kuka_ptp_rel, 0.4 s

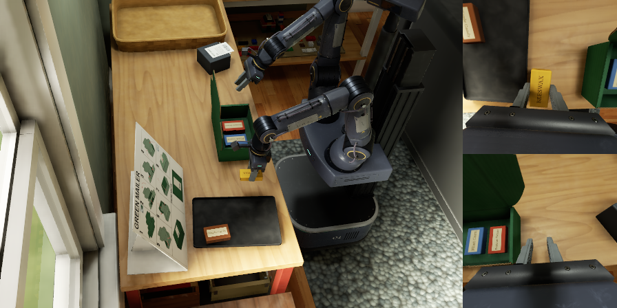R joints -83 13 -66 116 -33 34 40, 462 -153 854, 57 -3 -82, -5 -100 0, 28. L joints -24 23 -36 83 -5 68 -15, 506 293 839, 11 -1 -99, -13 -99 -1, 39. Torso joints 282. Base. Camera 858 1285 2152, -17 -63 -76, -98 19 6

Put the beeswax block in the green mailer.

L: PTP_REL {A1 -12.72, A2 3.05, A3 2.61, A4 0.46, A5 -1.46, A6 1.49, A7 19.63}
L: GRIP(34.6)
